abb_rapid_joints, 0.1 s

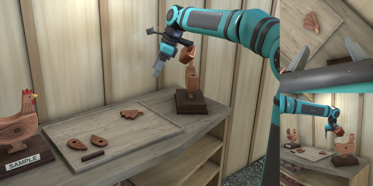R joints -8 -5 98 20 75 111, 639 154 189, 16 36 -92, 95 -30 5, 82. Camera -454 515 565, 89 -24 -38, -26 -96 -1
MoveAbsJ [-7.7,-4.8,98.4,20.4,74.6,110.9], vmax, fine, tool0;
g_MoveTo 81.7;

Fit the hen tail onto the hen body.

MoveAbsJ [-16.3,-3.1,99.4,11.1,74.4,119.7], vmax, fine, tool0;
